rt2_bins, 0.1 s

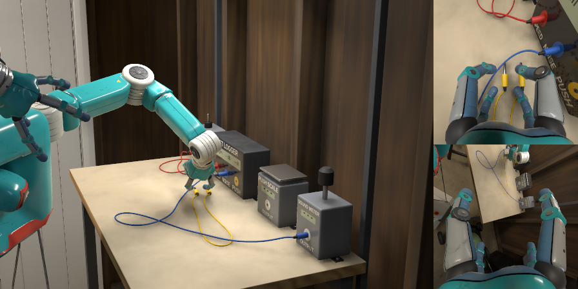R 322 -82 396, 25 74 -62, 97 -18 18, 126, tips 0 -73 123, 72 0 123, 0 72 123, -72 0 123. L 351 612 51, -33 63 -70, 41 77 49, 46, tips 0 30 123, 30 0 124, 0 -30 123, -30 0 123. Base. Camera 902 -953 632, -29 92 -27, 95 30 0

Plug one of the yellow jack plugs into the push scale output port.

0 128 128 128 128 128 128 0 128 128 128 128 128 128 128 128 128 128 128 128 127 129 125 128 127 129 172 128 126 128 126 128 128 128 130 128 130 128 128 128 128 128
